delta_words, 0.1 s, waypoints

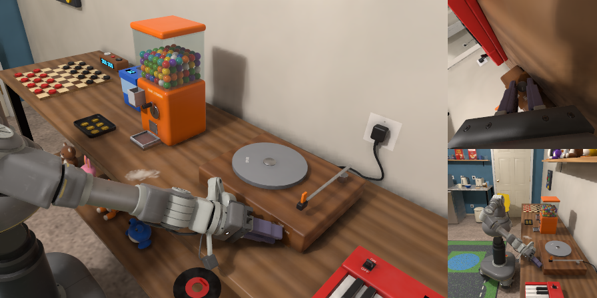R 122 563 529, 93 37 5, -36 86 37, 22. Camera 596, 1 54 84, 100 -3 0

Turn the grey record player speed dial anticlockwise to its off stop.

R left 1 near 2 tipaway 0 close 9
